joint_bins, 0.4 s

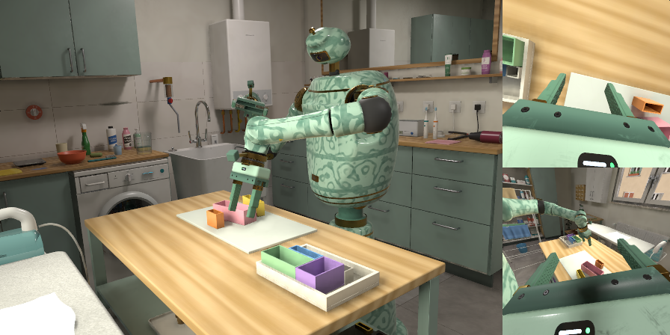R joints 32 34 -5 142 -111 71 -46, 374 -85 350, 30 95 -7, 92 -27 30, 110. L joints 94 63 -96 99 -135 85 36, 545 386 111, 32 12 -94, 35 -94 0, 74. Torso joints 338. Base. Camera 796 1390 425, -27 -94 -19, -96 28 -5

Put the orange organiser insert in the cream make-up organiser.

128 128 128 128 128 128 128 255 126 73 130 124 109 153 169 171 128 128 128 128
